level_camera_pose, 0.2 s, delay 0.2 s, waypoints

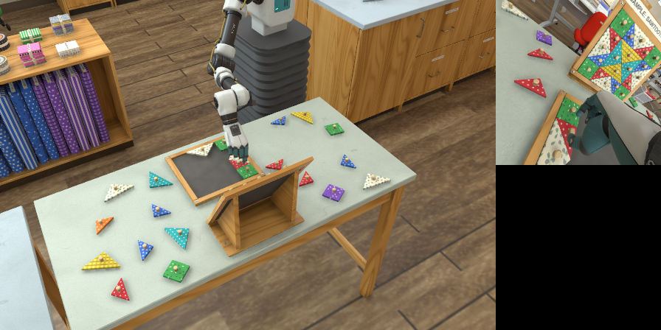R -52 1121 1268, -1 100 0, 39 0 -92, 23, tips 15 20 124, 15 73 125, 6 43 72, -10 40 64, -22 41 57. Base. Camera 1182, -2 68 74, 100 2 0
R487780567499600500539500408023t500500500i500500500m500500500r500500500l500500500 B500500500

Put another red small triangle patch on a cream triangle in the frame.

R510777567499600500540501408022m500500502r500500502l500500502
